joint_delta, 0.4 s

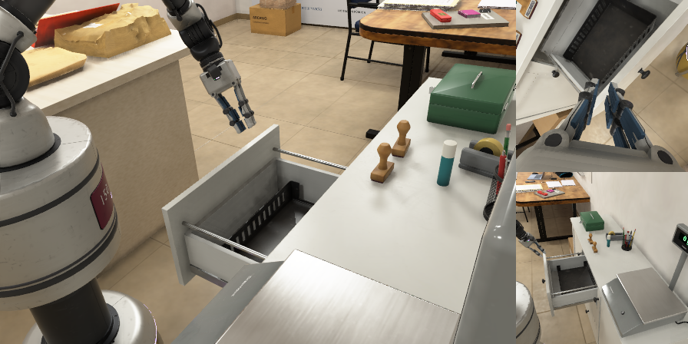R joints -38 49 99 -50 44 9, 505 200 838, 33 -41 -85, -86 23 -45, 20. Torso joints 24. Camera 384 -825 1336, 12 84 -54, 98 -18 -7

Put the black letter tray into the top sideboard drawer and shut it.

R447576461421482597500
